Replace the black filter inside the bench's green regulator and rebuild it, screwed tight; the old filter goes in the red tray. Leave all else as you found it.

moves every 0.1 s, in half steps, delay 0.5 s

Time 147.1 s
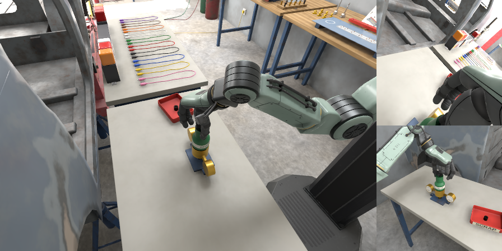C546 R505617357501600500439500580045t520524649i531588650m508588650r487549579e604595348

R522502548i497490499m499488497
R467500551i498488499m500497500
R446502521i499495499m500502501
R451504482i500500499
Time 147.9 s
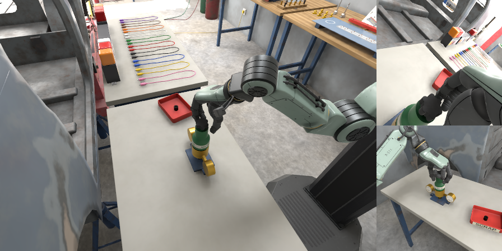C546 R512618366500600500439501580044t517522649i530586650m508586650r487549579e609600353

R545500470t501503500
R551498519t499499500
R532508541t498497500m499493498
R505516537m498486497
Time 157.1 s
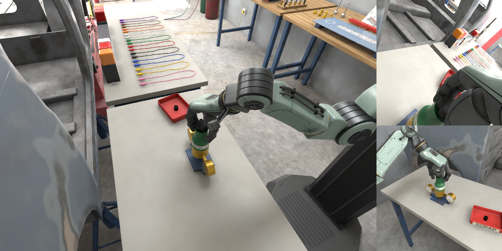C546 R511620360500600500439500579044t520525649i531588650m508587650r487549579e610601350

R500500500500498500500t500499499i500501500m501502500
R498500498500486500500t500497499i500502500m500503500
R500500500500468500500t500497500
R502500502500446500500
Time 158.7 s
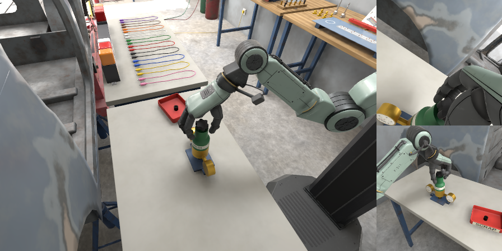C546 R511620360500600501404501470049t520522649i530590650m508590649r487549579e614604364

R500498502500450498500t500506500
R500498500500472498500i500496500m500496500
Rt500502500i501500500m501500500
Rt500513497i500495499m500495499r500500498
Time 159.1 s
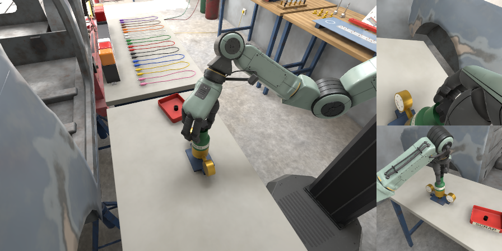C546 R511621360500600500446500416049t520522649i530590650m508590649r487549579e602594372

Rt501524494i499490498m500491497r500500496
Rt503531491i498486497m499487496
Rt504539485i498483495m499485494r500500497
Rt504538486r500500497
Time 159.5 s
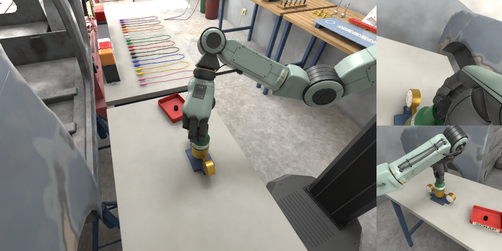C546 R511620360500600500468500405041t520526649i531586650m508586649r487549579e596587374

Rt505540485i498480495m500483494r500500497
Rr500500497
Rr500501497
Rt505541484i497481494m499483494r500501497
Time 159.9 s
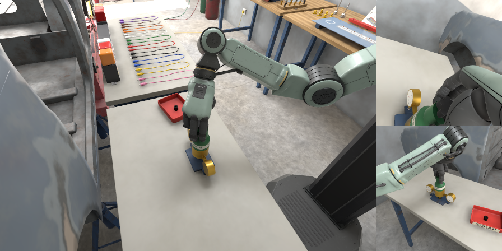C546 R511620360500600500468500405033t519530648i530583649m508582648r487549575e597588374

R500500496500510500500
R500500496500524500500r500501497
R498500496500532500500
R498500496500534502500
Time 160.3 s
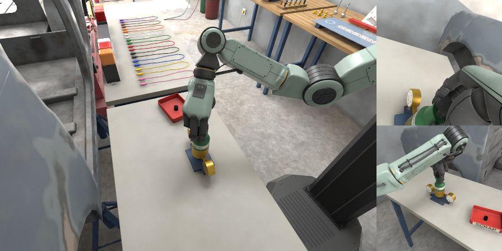C546 R511620360500600500468500405032t519530648i531582650m508582649r487549571e596587374

R496500498500534502500
R494500497500534500500t511541484r500501500
R494500497500534500500
R494500499500530500500
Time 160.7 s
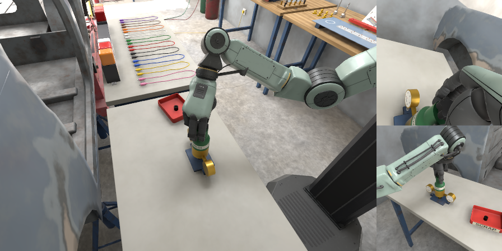C546 R512620360501600500455500411032t516530648i531581649m508582649r487551568e600591373

R496500500500522500500t513541484m499481493
hold
Rt515541484
hold
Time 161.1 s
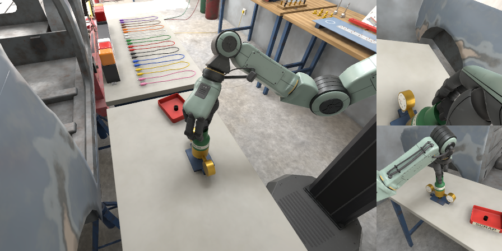C546 R512620360500600500435500424032t514530648i531580649m508583649r487551568e605596372

R498500500500500500500
hold
hold
Rt514541484m498480492
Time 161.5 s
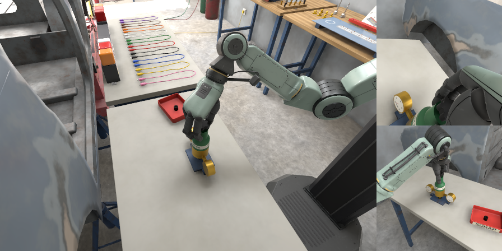C546 R512620360500600500429500429032t515530648i531580649m509583649r487552568e607598371

R500500500500500500500
hold
hold
hold
hold
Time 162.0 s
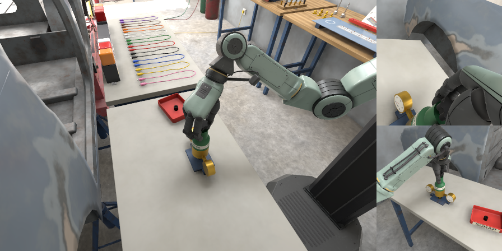C546 R512620360500600500430500428032t517531648i531580649m508583649r487552568e606597371

Rt506523493i498490497m500489496
Rt501502500i500499500m500499500
Rt500499500i500501500m500501500
hold
Rt501500500i500501500m500501500
hold
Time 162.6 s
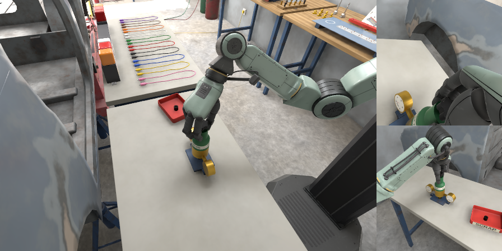C546 R512620360500600500431500428033t519530648i531581649m507583649r487552568e606597371

Rt501497500i500504500m500504500
Rt500491499i499510500m501509500r500498505
Rt500489499i499512500m501510500r500497508
Rt500493500i500507500m501506500r500497508
Rr500499507
Rt500501501m500499501
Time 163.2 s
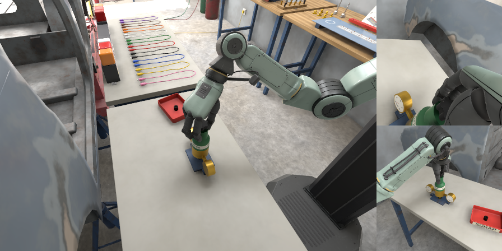C546 R512620360500600500430500428038t519528649i531583649m507586649r487552568e606597371

R498490500500504500500m500498500
R496472500502508500500r500500501
R496452498502506500500r500500501
R498438498500504500500
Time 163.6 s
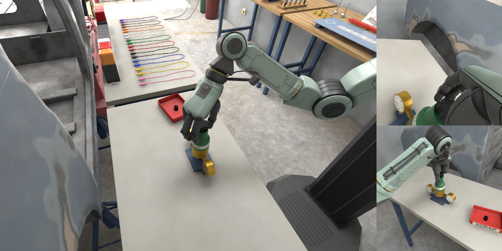C546 R512620360500600500430500428057t519518648i531594649m508595650r487548577e606597371

R500430500500504500500
R500430500500504500500
R500430500500504500500
R500430500500504500500
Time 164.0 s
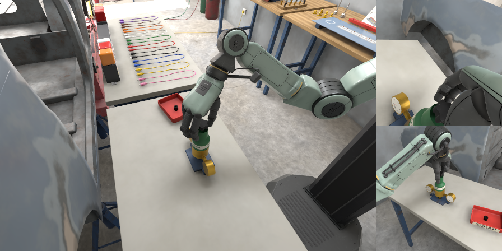C546 R511615360500600500428500431055t519519649i531594649m508593650r487548579e605596371

R500438500500504500500
R500452500500504500500
R500470500
hold
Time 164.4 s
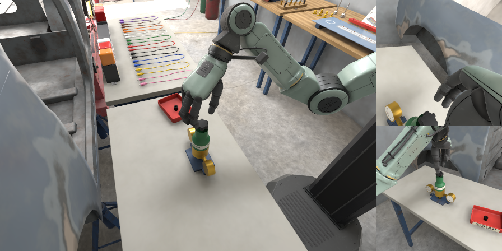C546 R511601360500600500426500433055t519519649i531594649m508593650r487548580e601593371

R500498500
hold
hold
hold
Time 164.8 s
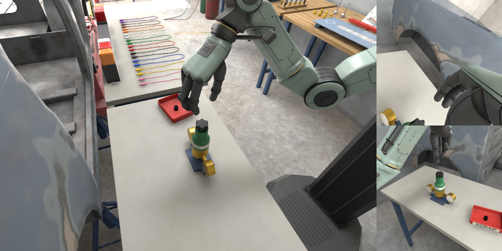C546 R511589360499600500424500435055t519519649i531594649m508593650r487548580e596587372

hold
hold
hold
hold
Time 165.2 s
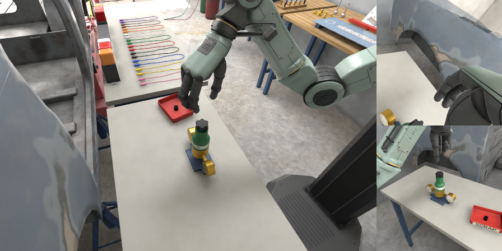C546 R511588360500600500424500435055t519519649i531594649m508593650r487548580e595587372

hold
hold
hold
hold
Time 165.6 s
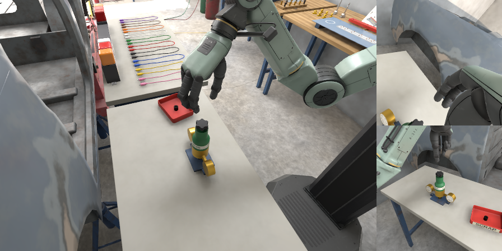C546 R511588360500600500424500435055t519519649i531594649m508593650r487548580e595587372

done
